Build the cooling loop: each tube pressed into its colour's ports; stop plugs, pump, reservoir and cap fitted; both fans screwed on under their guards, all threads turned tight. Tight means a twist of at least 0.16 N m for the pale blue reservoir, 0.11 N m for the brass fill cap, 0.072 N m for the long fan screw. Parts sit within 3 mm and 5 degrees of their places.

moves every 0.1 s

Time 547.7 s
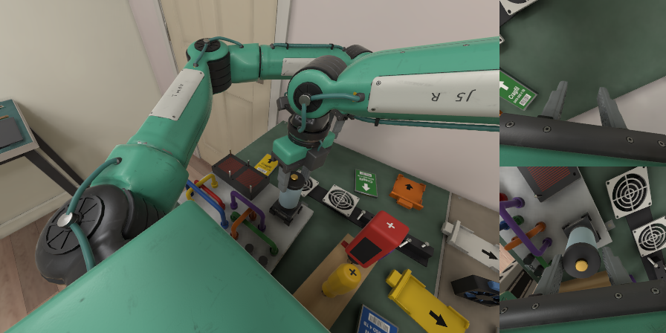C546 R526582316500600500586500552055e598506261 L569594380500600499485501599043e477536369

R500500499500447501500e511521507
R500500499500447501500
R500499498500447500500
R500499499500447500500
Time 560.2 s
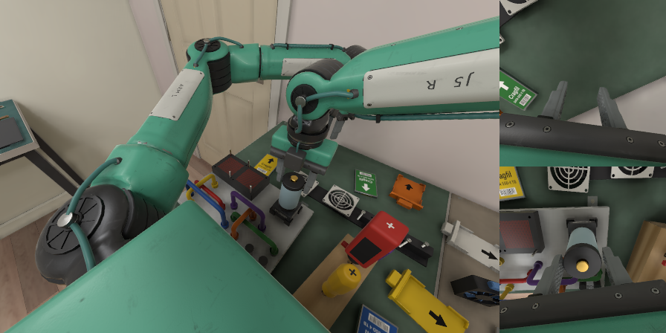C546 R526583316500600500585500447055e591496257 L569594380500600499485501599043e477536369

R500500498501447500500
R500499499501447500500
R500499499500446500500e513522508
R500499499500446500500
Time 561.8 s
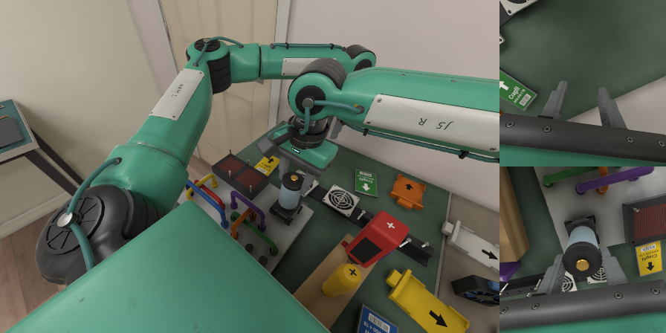C546 R526582316500600500430500571049e605526267 L569594380500600499485501599043e477536369

R500499498500540500500
R500499498500551500497
R500499498500555500500e495481495
R500499498500556500500
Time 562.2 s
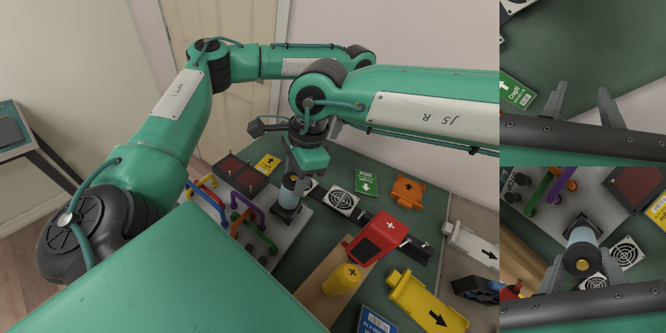C546 R526583316499600500490500600049e604520265 L569594380499600499485501599043e477536369

R500499499500556500500
R500499499500556500500
R500499499500556500500e491480494
R500499499500556499500
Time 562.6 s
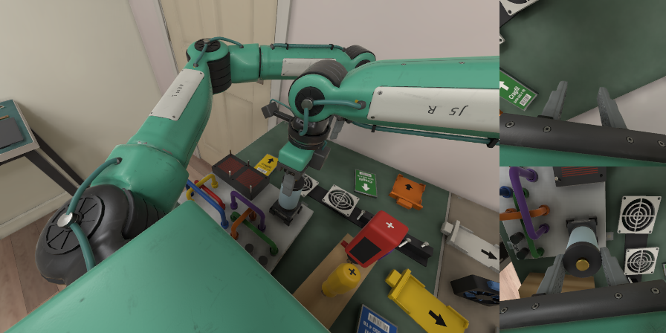C546 R526583316499600500567501574049e601511263 L569594380499600499485501599043e477536369

R500499499500556499500
R500499500500556500500
R500499500500556500500e486477493
R500499500500556499500
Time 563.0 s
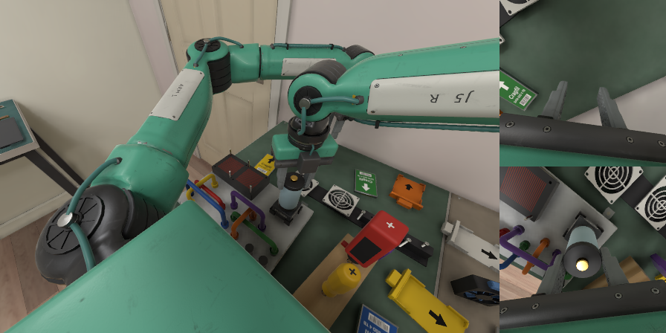C546 R526583316499600500600501501049e596502260 L569594380499600499485501599043e477536369

R501499500500556499500
R501499500500556499500
R501499500500556499500
R501499500500554499500
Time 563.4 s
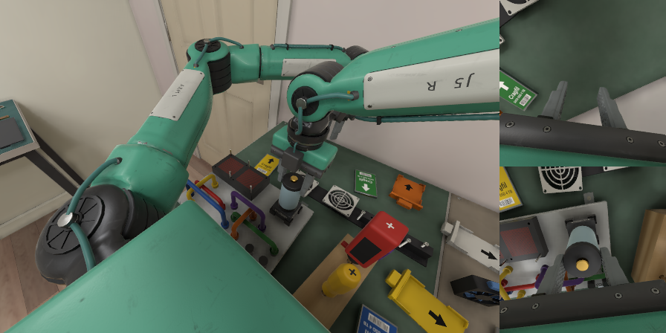C546 R525583316498600500576501435049e588493256 L569595380499600499485501599043e477536369

R502499500500546499500
R502499499500537499500
R501499499500526499500
R501499499500517499500
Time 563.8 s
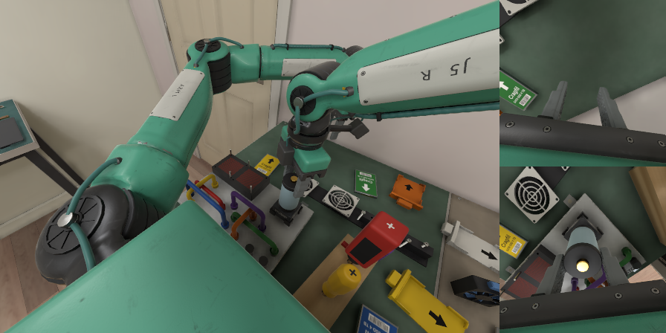C546 R526583316499600500525501403050e581486253 L569595380500600499485501599043e477536369

R500499499500509500500
hold
hold
hold
hold
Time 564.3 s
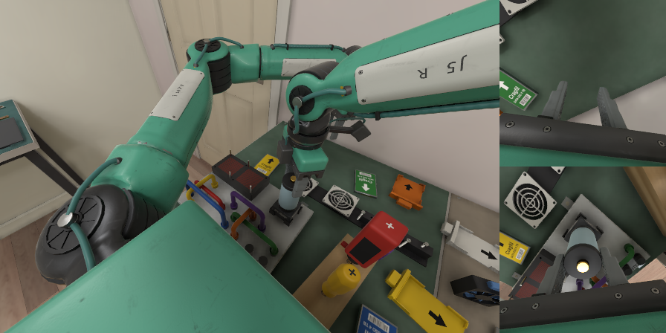C546 R526583316499600500515500401049e580486253 L569595380499600499485501599043e477536369

R500499498500501500508
hold
hold
R500499499
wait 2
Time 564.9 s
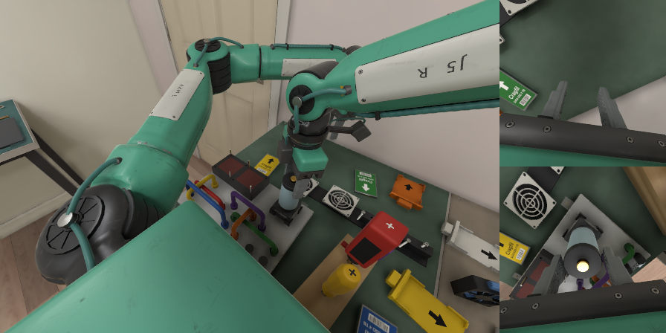C546 R526583316499600500514500401057e580486253 L569594380500600499485501599043e477536369

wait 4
R499499498
hold
hold
hold
R501493499 L500493499
